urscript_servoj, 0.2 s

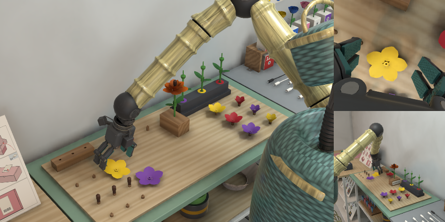R joints 128 5 47 105 -69 -39 81, 699 144 55, 23 14 -96, 4 -99 -13, 106. Torso joints 547. Base. Camera -335 905 1126, 59 -58 -57, -70 -72 0
servoj([2.2270, 0.0834, 0.8158, 1.8362, -1.2086, -0.6776, 1.4197])
rq_move(13)
set_torso([0.547])
set_base([0.000, 0.000, 0.0000])

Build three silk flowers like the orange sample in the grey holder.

servoj([2.2236, 0.0812, 0.8130, 1.8330, -1.2105, -0.6749, 1.4193])
set_base([0.000, 0.000, 0.0001])
